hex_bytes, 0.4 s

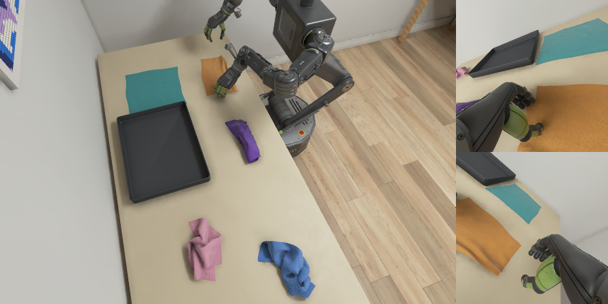R -60 951 1305, -2 100 -2, -95 -3 -32, 43, tips 15 17 124, 21 76 125, 4 76 125, -12 76 122, -28 78 109. L -26 1039 1014, -18 98 13, 69 3 72, 46, tips 16 -17 124, 21 -77 125, 4 -77 125, -12 -78 121, -28 -80 110. Base. Camera 1835, 0 85 52, 100 0 0

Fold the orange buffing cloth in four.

8008008008008008008BC8008008008008008008008008008008008008008008007E18337F77C18008F24907FB8728008007C180080478C7F67FF7B98007FF7BB801800800800
